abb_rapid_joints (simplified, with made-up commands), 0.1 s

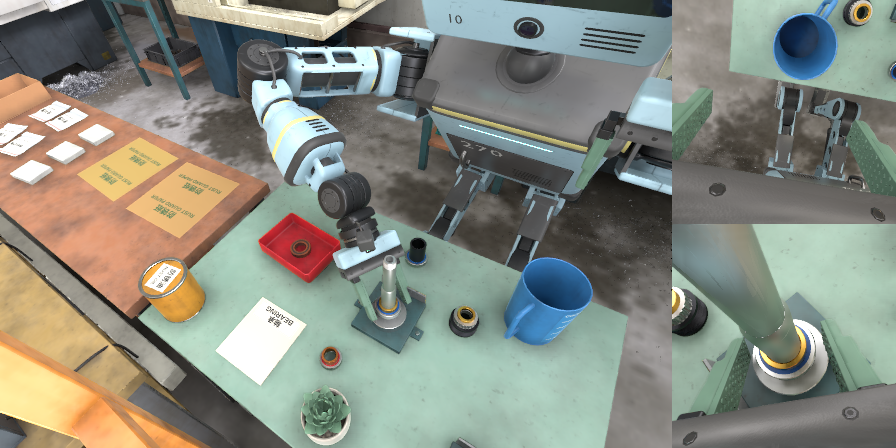R joints 148 39 -119 118 -106 24 29, 547 -39 53, 34 64 -69, 88 -47 0, 59. L joints 159 44 -70 114 129 -115 82, 384 199 306, 0 0 -100, 0 -100 0, 110. Torso joints 194. Base. Camera 823 114 625, -49 -45 -74, -59 80 -9
T_ROB_R: MoveAbsJ [148.5,38.7,-119.1,117.8,-106.1,24.3,28.6], v10, fine, tool0;
T_ROB_R: g_MoveTo 58.6;
T_ROB_L: MoveAbsJ [159.0,44.3,-70.3,113.7,128.9,-115.0,82.3], v10, fine, tool0;
T_ROB_L: g_MoveTo 110.0;
Set_torso [194.1];
Set_base [0.0,0.0,0.0];

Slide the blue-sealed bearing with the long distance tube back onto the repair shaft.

T_ROB_R: MoveAbsJ [148.7,38.8,-119.1,117.8,-105.9,24.3,28.4], v20, fine, tool0;
T_ROB_L: MoveAbsJ [158.9,44.3,-70.3,113.8,128.9,-115.0,82.3], v10, fine, tool0;
Set_base [-0.1,0.0,0.0];
